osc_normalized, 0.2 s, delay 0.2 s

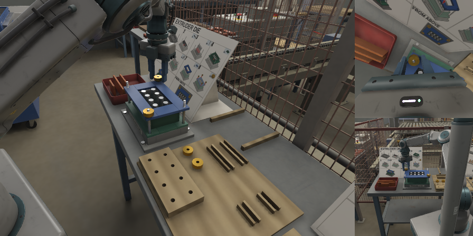R 636 88 118, 0 0 -100, 22 -98 0, 39. Base. Camera 143 -404 427, 64 51 -57, 64 -76 3

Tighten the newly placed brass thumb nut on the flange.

[0.001, 0.000, -0.001, 0.000, 0.000, -0.678, 0.67, 0.000, 0.000, 0.000]
